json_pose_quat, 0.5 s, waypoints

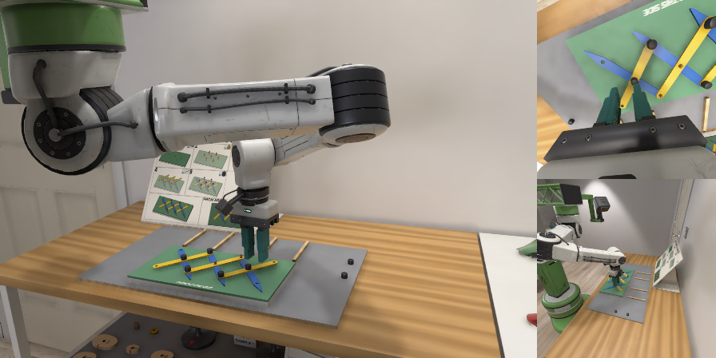R 683 -68 69, 0 0 -100, 7 100 0, 25. Base. Camera -76 -484 461, 87 43 -25, 44 -90 -4
{"arm": {"position": [0.683, -0.068, 0.069], "rotation": [0.000, -0.035, -0.999, -0.001], "gripper": 0.025}, "base": [0.000, 0.000, 0.000]}

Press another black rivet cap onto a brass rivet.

{"arm": {"position": [0.757, -0.241, 0.062], "rotation": [0.001, -0.050, -0.999, 0.002]}}
